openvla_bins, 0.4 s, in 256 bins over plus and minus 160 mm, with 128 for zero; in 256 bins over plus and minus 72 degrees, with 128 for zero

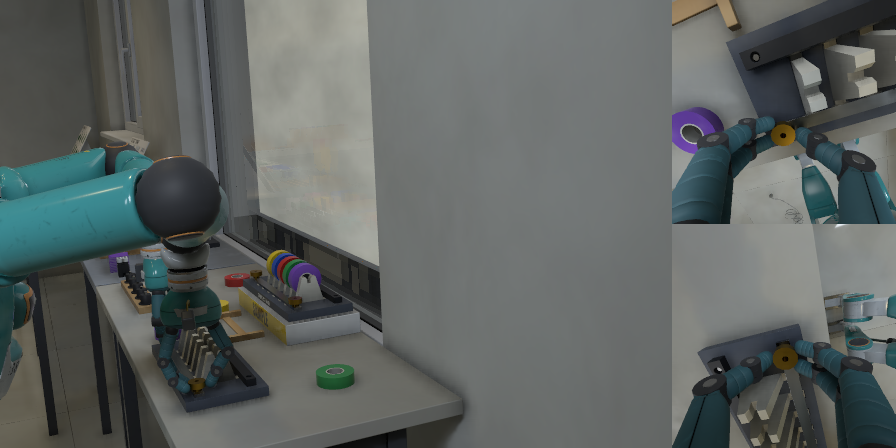R -212 239 1222, 6 98 18, -98 9 -17, 22, tips 0 -20 144, 12 19 146, -12 18 145. L -308 199 1447, 5 98 19, 2 19 -98, 22, tips 0 21 145, 12 -18 146, -12 -19 146. Base. Camera 487, -6 -98 -18

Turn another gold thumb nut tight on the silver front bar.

128 128 129 125 69 117 18 128 135 125 128 123 126 128 122 126 128 128 128 125 70 117 4 128 116 123 128 138 125 128 137 125 128 128 128
